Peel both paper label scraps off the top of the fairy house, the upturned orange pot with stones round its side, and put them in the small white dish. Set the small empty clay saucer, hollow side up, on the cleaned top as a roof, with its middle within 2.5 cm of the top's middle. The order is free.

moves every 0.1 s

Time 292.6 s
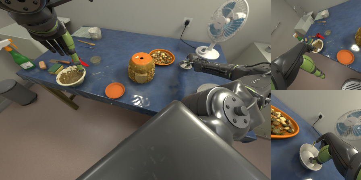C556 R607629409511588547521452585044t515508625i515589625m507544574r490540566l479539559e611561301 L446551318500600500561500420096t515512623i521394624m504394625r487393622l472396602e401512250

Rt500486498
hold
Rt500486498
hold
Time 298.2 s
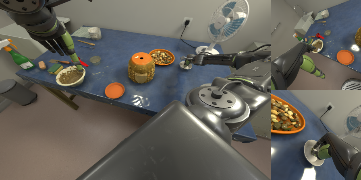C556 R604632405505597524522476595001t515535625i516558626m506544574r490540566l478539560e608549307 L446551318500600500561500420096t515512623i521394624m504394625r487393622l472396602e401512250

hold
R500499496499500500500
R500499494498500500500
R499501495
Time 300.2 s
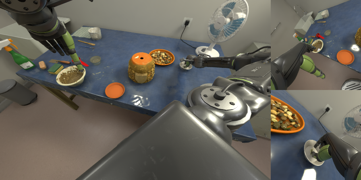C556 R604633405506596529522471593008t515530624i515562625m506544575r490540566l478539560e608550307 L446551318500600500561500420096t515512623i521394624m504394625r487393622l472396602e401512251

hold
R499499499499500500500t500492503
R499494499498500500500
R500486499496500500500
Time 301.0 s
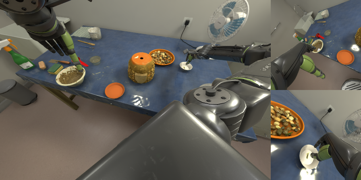C556 R601621403503599517517483597012t515527625i515562625m506544575r490540566l478539560e609542304 L446551318500600500561500420096t515512623i521394624m504394625r487393622l472396602e400512250

R494488497
hold
Rt500501500
R500499499
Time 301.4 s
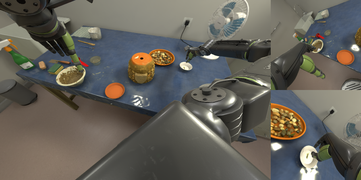C556 R600618402502599514514486598008t515530624i515562625m506544575r490540566l478539560e609540304 L446552318500600500561500420096t515512623i521394624m504394625r487393622l472396602e401512250

Rt500498501i500504502
Rt500487502i499516503
Rt500473502i499530501
Rt500466499i500535497
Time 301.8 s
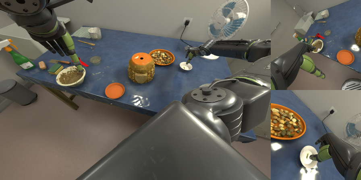C556 R600618402502599514514486598039t515511627i514586628m506544575r490540566l478539560e609540304 L446552318500600500561500420096t515512623i521394624m504394625r487393622l472396602e401512250

Rt500471497i501526496
hold
hold
hold
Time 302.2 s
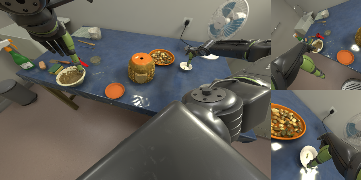C556 R600618402502599514514486598071t515489623i515606624m506544575r490540566l478539560e609540304 L446552318500600500561500420096t515512623i521394624m504394625r487393622l472396602e401512250

R492490497500497500500t500503501i500498501
R484481494500494500500t500515501i500489502
R478475492499489499500t500515500i499489502
R474473492499484499500t500511498i499487498
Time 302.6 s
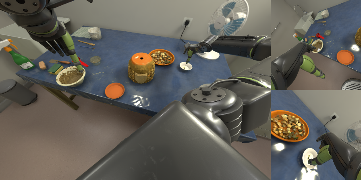C556 R593610400501599513502487599051t515503624i515594626m506544575r490540566l478539560e610538301 L446552318500600500561500420096t515512623i521394624m504394625r487393622l472396602e401512250

R471474492499482499500t500507493i500490492
R470475492499481499500t501511486i501489486
R468478492498481499500t501510485i501489485
R467480492498481499500t501511489i501490490
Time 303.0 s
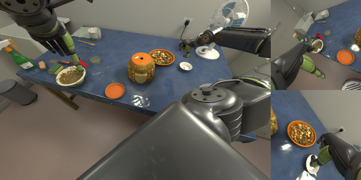C556 R580601397500599511475489596030t516515609i516577610m506544575r490540566l478539560e610535299 L446552318500600500561500420096t515512623i521394624m504394625r487393622l472396602e401512250

R465482492499481500500t499502498i500498499
R464484492499481500500t500510497i501490496m500500497r500501498l501500498
R463485493499481499500t500503498i501496498m500500499r500501500l501500500
R464486493498481499500t501510496i502490495m500500498r500500498l501500498
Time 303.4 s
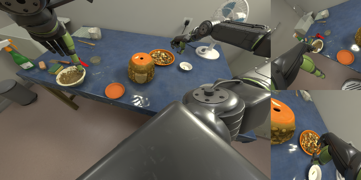C556 R565594394498600510448491585019t516523606i517570606m506544573r490541565l479539559e610538301 L446552318500600500561500420096t515512623i521394624m504394625r487393622l472396602e401512250

R463487493498481499500t501498500i500503501m500500502r500500501l500500501
R463489493499482499500i499504502
R462490493499482499500
R462491492499482499500r500500501
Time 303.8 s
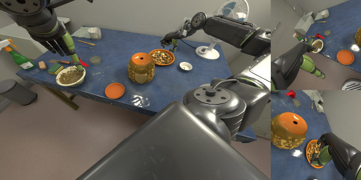C556 R549590392497600507427493568022t517522606i517572608m506544575r490541566l479539560e607542307 L446552318500600500561500420096t515512623i521394624m504394625r487393622l472396602e401512250

R461494492499481499500
R461496493499481499500
R461497494498481500500
R461499494498482500500
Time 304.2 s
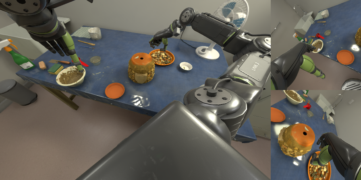C556 R532589389497600504411495544022t517521606i517572608m506544575r490540566l479539560e601548317 L446552318500600500561500420096t515512623i521394624m504394625r487393622l472396602e401512250

R461503493499482499500
R462505493499482499500
R462506494499481499500
R462507494499482499500
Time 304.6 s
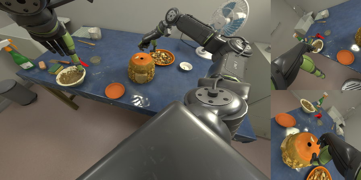C556 R516591387498600502402497518022t517521606i517572608m506544575r490540566l479539560e591556328 L446552318500600500561500420096t515512623i521394624m504394625r487393622l472396602e401512250

R462509494499485499500e471511521
R464510495499488499500
R473510496500493500500
R483510497
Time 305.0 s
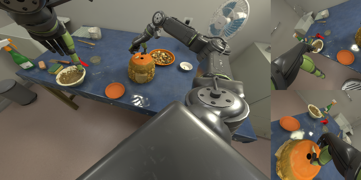C556 R503596385498600500400498503022t517521606i517572608m506544575r490540566l479539560e580560335 L446551318500600500561500420096t515512623i521394624m504394625r487393622l472396602e401512249

R492507498
hold
hold
hold
R499503501
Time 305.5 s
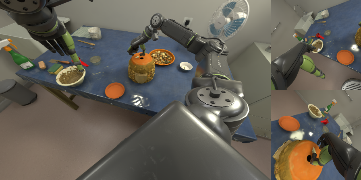C556 R501597385498600500400498504022t517521606i517572608m506544575r490540566l479539560e579560335 L446551318500600500561500420096t515512623i521394624m504394625r487393622l472396602e401512250

R499507503
R498508502
R498506500
R498505499500500499500
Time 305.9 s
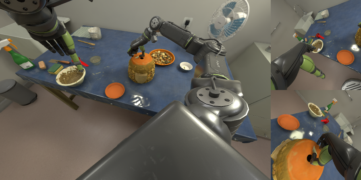C556 R500601387498600500400498504022t517521606i517572608m506544575r490540566l479539560e578562336 L446551318500600500561500420096t515512623i521394624m504394625r487393622l472396602e401512250

R498505498
R496505498500500499500
R495505498
R496506498
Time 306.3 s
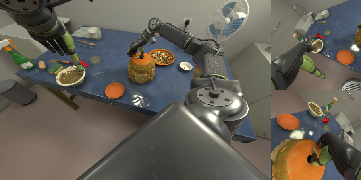C556 R499602387499600500400499504021t517521606i517571606m506544575r490540566l479539560e576562337 L446551318500600500561500420096t515512623i521394624m504394625r487393622l472396602e401512250

R497505498500500499500t499500501
Ri499503502
hold
Rt500503501i500499502
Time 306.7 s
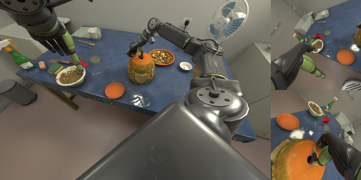C556 R499602387500600501400500504021t517521606i517570606m506544575r490540566l479539560e576562337 L446551318500600500561500421096t515512623i521394624m504394625r487393622l472396602e401512250

R498505499500499498500t500505501i500497502
R498504499500499496500i500497501
R498504499499500494500t500506498i500496499m500500499r500500499l500500499
R498503499499500494500t501515495i502489496m500500497r500500497l501500497
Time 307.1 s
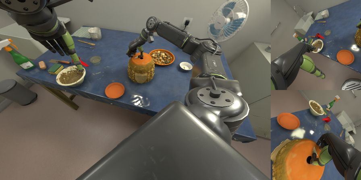C556 R498602387504600500400504504018t517522607i517568606m506544574r490540566l478539560e574562338 L446551318500600500561500420096t515512623i521394624m504394625r487393622l472396602e401512250

R499499498t502520492i503484493
R501494498500500499500t502514496i502487496m500500497r500500497l501501497
R504491497501500504500t499492503i498508505m500500502r500500502l500500502 L501498497
R505493497501500507500t499487505m500500502r500500502l500500502
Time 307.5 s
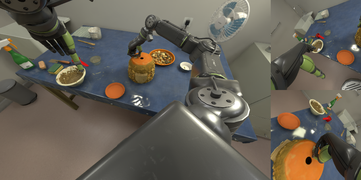C556 R499601387505600500400505504000t518538602i519556603m506544571r490540563l479540557e575562337 L447551318500600500561500420096t515512623i521394624m504394625r487393622l472396602e402512249

R504496498t499489504m500500502
Rm500500501r500500501l500500501
Ri500501500m500500501r500500501
R499499499 L499499499
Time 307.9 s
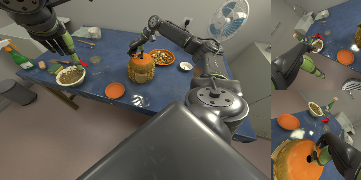C556 R500600387501600500400501504013t517527606i517567608m506544574r490540566l479539559e576562337 L446551318500600500561500420096t515512623i521394624m504394625r487393622l472396602e401512250

R500500499500500501500
R500502500
R499505500500500501500
R497506499 L500499498
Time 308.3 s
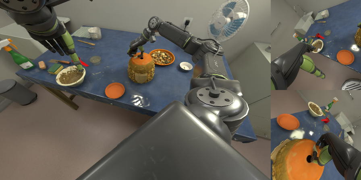C556 R499602387499600500400499504013t517527606i517567608m506544574r490540566l479539559e576562337 L446551318500600500561500420096t515512623i521394624m504394625r487393622l472396602e401512250

R496504499
R493504499
R490504499i499502501
R489503499
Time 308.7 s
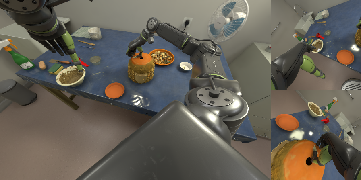C556 R497602388499600500400499504012t517527606i518565606m506544574r490540566l479539559e574563338 L446551318500600500561500420096t515512623i521394624m504394625r487393622l472396602e401512250

R488503499t500499501i499503502
R488503498
R494500498t500499502i500499500
R499497498
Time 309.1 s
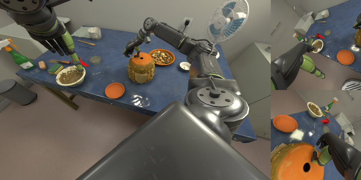C556 R493602388499600500400499504014t517527606i517568608m506544574r490540566l479539559e572564339 L446551318500600500561500421096t515512623i521394624m504394625r487393622l472396602e401512250

R502493498
R505490498
R504492498
Rt500501499
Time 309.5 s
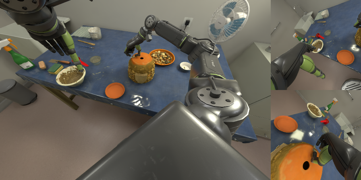C556 R495600387499600500400499504014t517526607i517567608m506544574r490540566l479539559e573563338 L446551317500600500561500420096t515512623i521394624m504394625r487393622l472396602e401512250

hold
R500498499
R499498499t501505500i501495500
R497498498500494498500
R495499498501488496500t500504500
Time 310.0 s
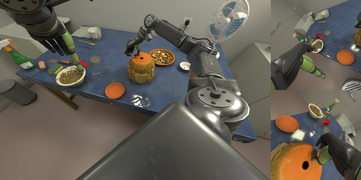C556 R494599387501600500400501498007t518531607i518563608m506544574r490540566l479539559e571563339 L446551317500600500561500420096t515512623i521394624m504394625r487393622l472396602e401512250

R493499498501484494500t500499499i500499499
R493500497501483493500t500502498i500495498m500500499r500500499l500500499
R493499497501484494500t500499500i500499500m500500501r500500501l501500500
R495499497501486495500t500503499i501495499m500500499r500500499l500500499
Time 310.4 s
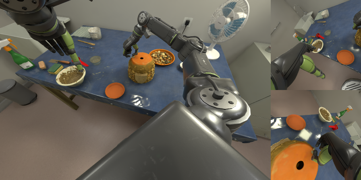C556 R492600387509600503404510474005t518532606i518560607m506543574r490540566l479539559e562563342 L446551317500600500561500421096t515512623i521394624m504394625r487393622l472396602e401512249

R498501498500492496500t500500501i500502501m500500501r500500501l500500501
R500504499
R500505499
R500505499
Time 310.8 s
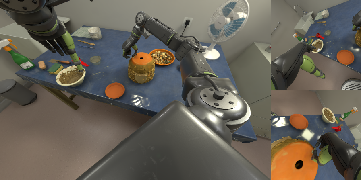C556 R492602387512599503405512470005t518532606i518562608m506543575r490540566l478539560e559563343 L446551317500600500561500420096t515512623i521394624m504394625r487393622l472396602e401512250

R500503498
hold
hold
R500500499t500504501i500496500
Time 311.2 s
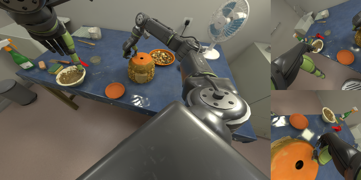C556 R492602387512599503405512470005t517532606i518562608m506543575r490540566l478539560e559563343 L446551317500600500561500420096t515512623i521394624m504394625r487393622l472396602e401512250

R501500499t500504499i500496498m500500499r500500499l501500499
R502500499501500499500t501511495i502490494m500500497r500500497l501500497
R502500499t502512494i503489494
Rt501506497i501493497m500500497r500500497l500500497
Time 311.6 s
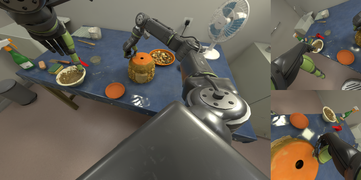C556 R492603387513599504406513470000t518542602i521553604m506544572r490540564l479539557e559563343 L446551317500600500561500420096t515512623i521394624m504394625r487393622l472396602e402512250

Rt500502500m500500497r500500497
Rt500503499i499495498m500500497r500500497l500500498
Rt501504499m500500497r500500497l501501498
Rt500502500i500497499m500500497r500500497l501501498
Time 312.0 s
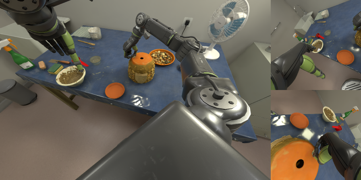C556 R492603387513599504405513470000t518542603i519553605m506544568r490540560l479540554e559563343 L446551317500600500561500420096t515512623i521394624m504394625r487393622l472396602e401512250

Rt500500501i500499500m500500497l500501498
Rt500499502i500500501m500500497r500501498l500500498
Rt500498502i500501501m500501498l500501499
Rt500495503i499504502m500500505r500500505l500499504
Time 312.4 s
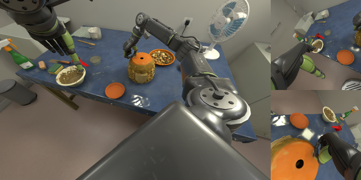C556 R492602387513599504405513470000t518541604i519554607m507544565r490541558l479541552e559563343 L446551317500600500561500420096t515512623i521394624m504394625r487393622l472396602e401512250

hold
Rt500495502m500500505
Rr500500502l500500502
R500499499t500496502m500500502r500500502l500500502
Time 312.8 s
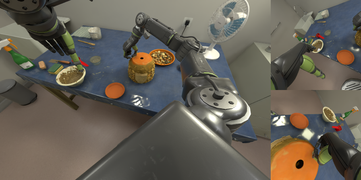C556 R492602387513599504406513470000t518538605i518558608m507544571r490540564l478539557e559563343 L446551317500600500561500420096t515512623i521394624m504394625r487393622l472396602e402512250

R501496499499500502500m500500502
R501495499499500503500m500500502r500500502l500500502
Rm500500502
R499497498t500501500l501500501
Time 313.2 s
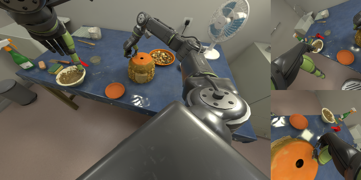C556 R492601387510599503405510470001t518535607i518558608m507543573r490540566l478539559e560563343 L446551317500600500561500420096t515512623i521394624m504394625r487393622l472396602e401512250

hold
hold
hold
R502496499499500503500t499494499i499506499
R504494500499501506500t499491500i499509500
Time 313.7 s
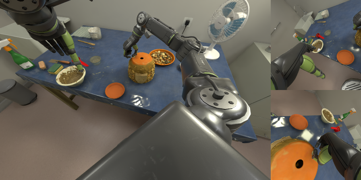C556 R492601387508600503405509470002t518535607i518559608m507543574r490540566l479539560e560563343 L446551317500600500561500420096t515512623i521394624m504394625r487393622l472396602e402512250

R507494502499507507500
R508496503498513506500t500496500
R509497503499515505500e519499494
R508498503500515503500e518497494
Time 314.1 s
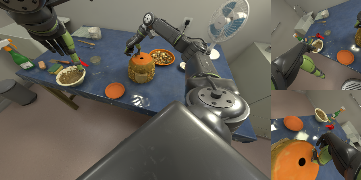C556 R495599389500600500401500485013t517527606i517566608m507544574r490540566l479539560e567563341 L446551317500600500561500420096t515512623i521394624m504394625r487393622l472396602e401512250

R505498501500510501500i500500499
hold
hold
hold
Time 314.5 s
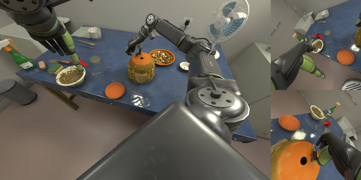C556 R496599389499600500400499494013t517527606i517566607m507544574r490540566l479539560e570563339 L446551317500600500561500420096t515512623i521394624m504394625r487393622l472396602e401512250

R501500497500507500500
R502501496500515500500
R501502497501519500500
R498503498501518500500
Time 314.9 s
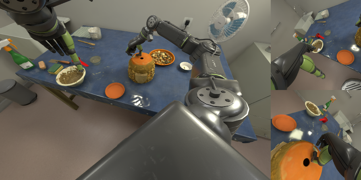C556 R497600389499600500401499511013t517527606i517566607m507544574r490540566l479539560e575563337 L446551317500600500561500420096t515512623i521394624m504394625r487393622l472396602e401512250

R497505499500512500500
R497505500500506500500
R495504500
R494504500
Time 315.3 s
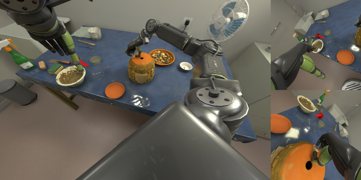C556 R495602389499600500403499524013t517527606i517566607m507544574r490540566l479539560e576563337 L446551318500600500561500420096t515512623i521394624m504394625r487393622l472396602e401512250

R493503500
R493503500
R496500499t500500501
R499497498
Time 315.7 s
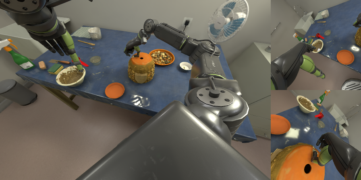C556 R493602390499600500403499523013t517527606i517566607m507544574r490540566l479539560e574563338 L446551318500600500561500421096t515512623i521394624m504394625r487393622l472396602e401512250

R502493497
R504490497t501500501
R503491498
hold
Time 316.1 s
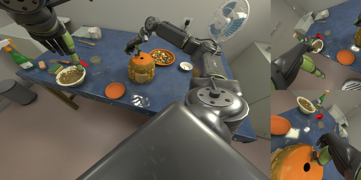C556 R495600389499600500403499523013t518527607i517566607m507544574r490540566l479539560e575562337 L446551317500600500561500420096t515512623i521394624m504394625r487393622l472396602e401512250

Rt500500499
hold
R501499498500498500500
R504500497500492500500
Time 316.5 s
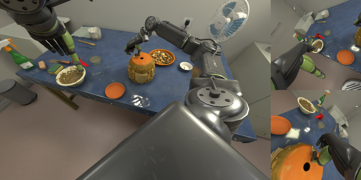C556 R495600389499600500402499521013t518527606i517566607m507544574r490540566l479539560e575562337 L446551317500600500561500420096t515512623i521394624m504394625r487393622l472396602e401512250

R506501497500485500500
R503502498500481501500
R500503498500481501500
R498505498500488499500
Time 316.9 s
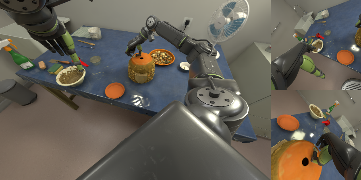C556 R496601389498600500400498495013t518527606i517566607m507544574r490540566l479539560e572564339 L446551317500600500561500420096t515512623i521394624m504394625r487393622l472396602e401512250

R497505499
R497504499
R495504498500500499500t499500501
R495505498500500499500
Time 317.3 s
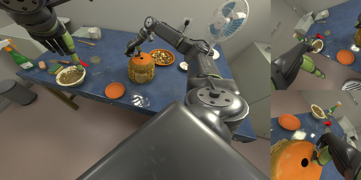C556 R495602389499600500400499493013t517527605i517566607m507544574r490540566l479539560e569565340 L446551318500600500561500420096t515512623i521394624m504394625r487393622l472396602e401512250

hold
hold
Rt499500502
Rt499499502i500496501
R497504498500500497500t500504500i501496499r500500499l500500499
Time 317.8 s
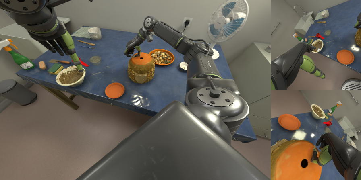C556 R494602389500600500400500493012t517527606i517565608m507544574r490540566l479539560e568565340 L446551318500600500561500421096t515512623i521394624m504394625r487393622l472396602e401512250

R497504498500500494500t501511497i502490496m500500497r500500497l500500497
R496502499500500493500t502517493i503487492
R496499499500500494500t501514495i501491495m500500497r500500497l501500497
R498495498t501509497i501494498m500500497r500500497e497494502
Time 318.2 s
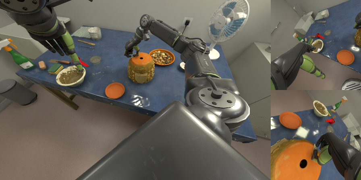C556 R494602389509600500401509493003t518534605i518560605m507544570r491540562l479539556e565564341 L446551318500600500561500420096t515512623i521394624m504394625r487393622l472396602e401512250

R500491498t500504499i500497500m500500497l501500498
R501491498501500501500t500499500i500500501m500500497r499500497l500500498
R501494498t500498501i500502501m500500497l500500498
Rt500500501i500499501r499501499l500501499
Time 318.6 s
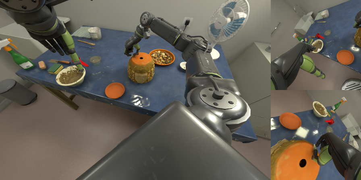C556 R494600389509600501401509493004t518533606i519560607m507544566r490540559l479540554e566562341 L447551317500600500561500420096t515512623i521394624m504394625r487393622l472396602e401512250

Ri500500501m500501500r500502500l500501500
Rt499497501i499502501m500500506r500500504l500499503
Rr500500503l500499503
R500498498m499500506
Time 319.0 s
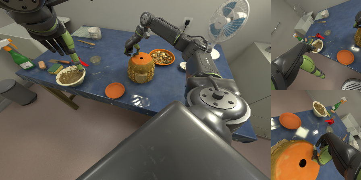C556 R494600389509600501401509493006t517531606i518561608m507544571r490540562l478539556e566562341 L446551317500600500561500420096t515512623i521394624m504394625r487393622l472396602e402512250

Rm499500503r500500502l500500502
Rt501500500i500501500m500500502r500500502
Rr500500502l500500502
Rr500500502
